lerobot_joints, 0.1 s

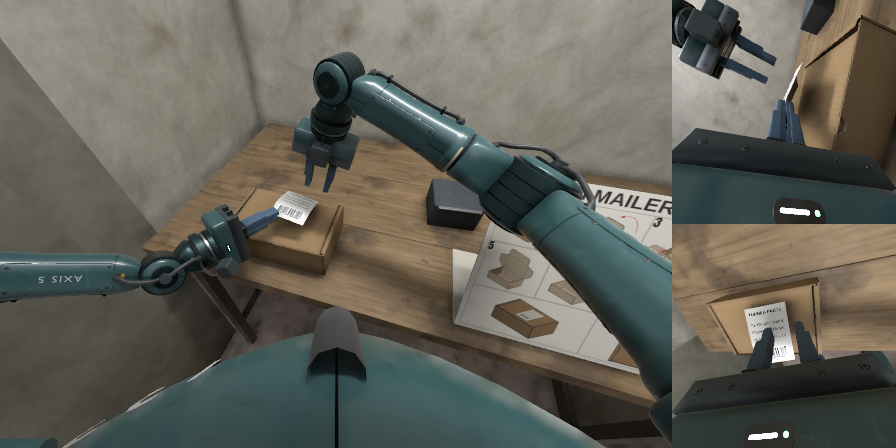R joints 76 6 -65 71 71 -95 74, 532 39 170, 6 21 -98, -25 -94 -22, 30. L joints 80 63 -122 118 -81 -33 63, 470 132 136, 69 -72 -8, -9 2 -100, 0. Torso joints 384. Base. Head 0 48. Camera 108 0 510, 67 0 -74, 0 -100 0
{"right_j1.pos": 75.9, "right_j2.pos": 5.7, "right_j3.pos": -64.5, "right_j4.pos": 70.9, "right_j5.pos": 71.2, "right_j6.pos": -94.9, "right_j7.pos": 74.4, "right_grip.pos": 27, "left_j1.pos": 80.1, "left_j2.pos": 62.7, "left_j3.pos": -122.1, "left_j4.pos": 118.0, "left_j5.pos": -80.6, "left_j6.pos": -33.1, "left_j7.pos": 63.2, "left_grip.pos": 0, "t1.pos": 384.3, "forward.pos": 0.0, "left.pos": 0.0, "turn_left.pos": 0.0, "pan.pos": 0.1, "tilt.pos": 48.0}

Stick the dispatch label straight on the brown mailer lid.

{"right_j1.pos": 76.0, "right_j2.pos": 4.3, "right_j3.pos": -64.7, "right_j4.pos": 67.9, "right_j5.pos": 70.9, "right_j6.pos": -94.4, "right_j7.pos": 74.3, "right_grip.pos": 27, "left_j1.pos": 79.3, "left_j2.pos": 64.1, "left_j3.pos": -121.6, "left_j4.pos": 116.9, "left_j5.pos": -85.5, "left_j6.pos": -32.3, "left_j7.pos": 67.3, "left_grip.pos": 0, "t1.pos": 384.1, "forward.pos": 0.2, "left.pos": 0.0, "turn_left.pos": 0.0, "pan.pos": 0.0, "tilt.pos": 48.0}
